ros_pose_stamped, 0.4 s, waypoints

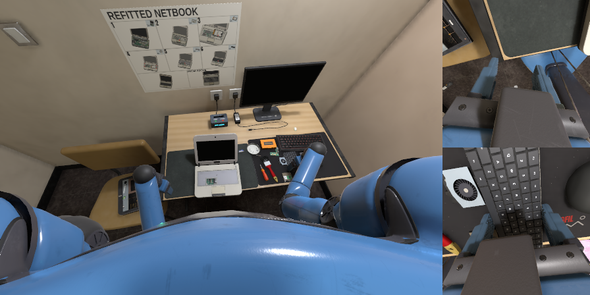R 402 -485 769, 0 0 -100, 5 -100 0, 80. L 308 264 855, 0 0 -100, -36 -93 0, 58. Base. Head -5 60. Camera 97 -6 1614, 49 -4 -87, -8 -100 0
right_pose: {position: {x: 0.4017, y: -0.4848, z: 0.7686}, orientation: {x: -1.000, y: -0.026, z: -0.001, w: 0.000}}
right_gripper: {position: 0.0803}
left_pose: {position: {x: 0.3080, y: 0.2637, z: 0.8548}, orientation: {x: 0.984, y: -0.181, z: -0.001, w: 0.001}}
left_gripper: {position: 0.0580}
base: {forward: 0.0000, left: 0.0000, turn_left: 0.000}
head: {pan: -0.081, tilt: 1.051}

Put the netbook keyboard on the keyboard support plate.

right_pose: {position: {x: 0.3967, y: -0.4610, z: 0.8051}, orientation: {x: -0.998, y: -0.056, z: -0.002, w: 0.000}}
right_gripper: {position: 0.0724}
left_pose: {position: {x: 0.3078, y: 0.2639, z: 0.8548}, orientation: {x: 0.984, y: -0.181, z: 0.000, w: 0.001}}
base: {forward: -0.0001, left: 0.0001, turn_left: 0.000}
